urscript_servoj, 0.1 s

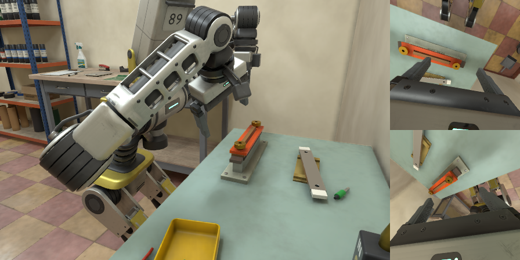R joints 105 68 -62 105 -48 102 89, 343 -232 1032, 2 54 -84, -55 -70 -46, 110. L joints 138 15 -97 89 -44 97 -106, 341 13 1036, 0 0 -100, 0 100 0, 110. Torso joints 226. Base. Camera 466 -777 1197, -32 89 -34, 94 33 -1
servoj([1.8399, 1.1862, -1.0784, 1.8385, -0.8380, 1.7764, 1.5583]) # right
rq_move(0) # right
servoj([2.4036, 0.2686, -1.6921, 1.5554, -0.7716, 1.6955, -1.8540]) # left
rq_move(0) # left
set_torso([0.226])
set_base([0.000, 0.000, 0.0000])

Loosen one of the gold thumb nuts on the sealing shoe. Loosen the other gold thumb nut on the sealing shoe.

servoj([1.9450, 1.1024, -1.2166, 1.8417, -0.8779, 1.7937, 1.8111]) # right
servoj([2.4041, 0.2686, -1.6915, 1.5531, -0.7709, 1.6973, -1.8548]) # left
set_torso([0.225])
set_base([0.000, 0.000, -0.0001])
